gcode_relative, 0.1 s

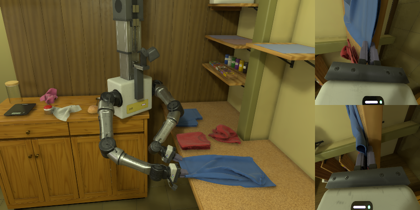R 706 -146 11, 48 85 -22, -11 -19 -98, 5. L 599 -74 17, 70 60 -39, -30 -26 -92, 5. Base. Camera 1375 -1006 891, -67 63 -39, 68 73 2

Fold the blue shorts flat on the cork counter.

T1 G91 G1 X0.4 Y0.6 Z7.0 A-1.8 B1.3 C-0.1 S1.9
T2 G91 G1 X0.4 Y0.8 Z6.3 A-0.6 B0.6 C0.2 S0.0
